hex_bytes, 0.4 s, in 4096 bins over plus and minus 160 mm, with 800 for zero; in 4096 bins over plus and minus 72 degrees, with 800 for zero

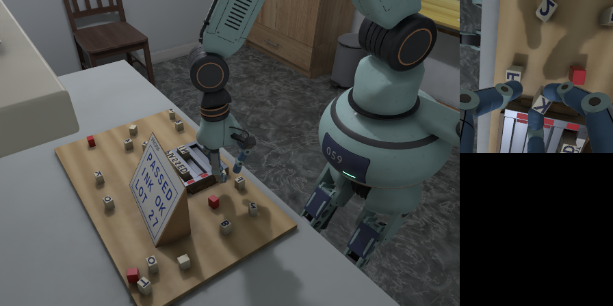R -12 553 629, 12 99 -3, -96 11 -27, 25, tips 0 -25 146, 15 9 147, -17 9 147. Base. Camera 1429, 0 62 78, 100 0 0

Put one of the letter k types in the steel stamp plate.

55D9AE7627A7861C2AED5800800800800800800800800800800800800
